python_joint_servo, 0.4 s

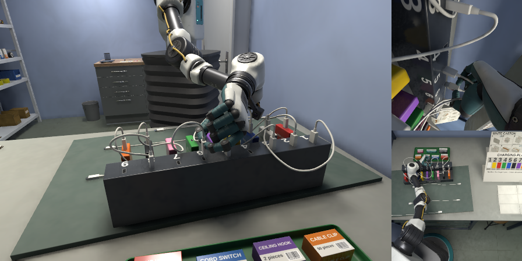R joints 31 39 42 -35 -66 15, 373 -756 155, -64 -60 -48, 70 -71 -5, 4, tips 17 33 107, 18 59 108, 6 46 62, -10 43 56, -22 42 51. Torso joints 437. Base. Camera 521 -1114 347, -37 84 -39, 92 39 -2
arm.servo_j([0.543, 0.675, 0.735, -0.607, -1.158, 0.264])
arm.gripper.move(0.004)
arm.move_thumb(0.017, 0.033, 0.107)
arm.move_index(0.018, 0.059, 0.108)
arm.move_middle(0.006, 0.046, 0.062)
arm.move_ring(-0.010, 0.043, 0.056)
arm.move_little(-0.022, 0.042, 0.051)
torso.move(0.437)
base.move(0.000, 0.000, 0.000)

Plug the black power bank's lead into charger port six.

arm.servo_j([0.539, 0.676, 0.737, -0.595, -1.152, 0.251])
arm.gripper.move(0.000)
arm.move_thumb(0.019, 0.049, 0.099)
arm.move_index(0.021, 0.045, 0.100)
arm.move_ring(-0.010, 0.043, 0.055)
